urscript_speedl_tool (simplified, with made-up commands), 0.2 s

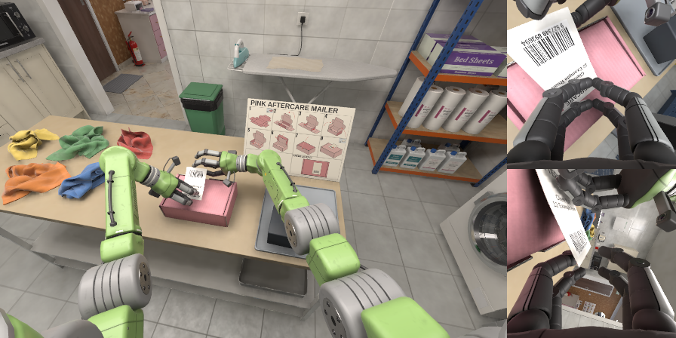R -198 553 555, -98 15 15, -18 -96 -22, 19, tips 19 -17 147, 18 18 147, -18 18 147, -18 -17 146. L -215 604 447, 55 82 17, 63 -27 -73, 0, tips 18 7 146, 18 -6 146, -18 -4 143, -18 8 145. Base. Head 0 46. Camera 1518, 0 72 69, 100 0 0

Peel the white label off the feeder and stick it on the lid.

right: speedl(in_tool([0.000, 0.000, 0.000, 0.00, 0.00, 0.00]), a=5)
right: rq_move(216)
right: set_thumb([0.000, -0.006, -0.001])
right: set_index([0.000, 0.000, 0.000])
right: set_middle([0.000, 0.000, 0.000])
right: set_ring([0.000, 0.000, 0.000])
left: speedl(in_tool([0.000, 0.000, 0.000, 0.00, 0.00, 0.00]), a=5)
left: rq_move(255)
left: set_thumb([0.000, 0.000, 0.000])
left: set_index([0.000, 0.000, 0.000])
left: set_middle([0.000, 0.000, 0.000])
left: set_ring([0.000, 0.000, 0.000])
set_base([0.000, 0.000, 0.00])
set_head([0.00, 0.00])
